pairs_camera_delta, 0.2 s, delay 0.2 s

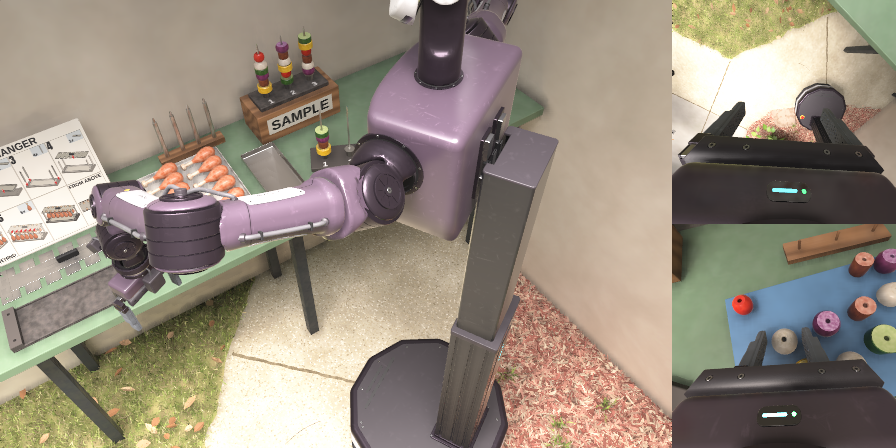R 268 -370 1887, -20 -3 98, 93 -31 18, 50. L -363 156 1155, 7 65 76, 50 -68 54, 110. Base. Camera 1245, -7 -65 -76

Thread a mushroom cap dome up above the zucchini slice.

R: position x=+1 y=+7 z=+8 rotation rx=+0.1 ry=-0.1 rz=+0.1 grip=-21 | L: position x=+0 y=+0 z=+0 | base forward=+0 left=+0 turn_left=+0.0
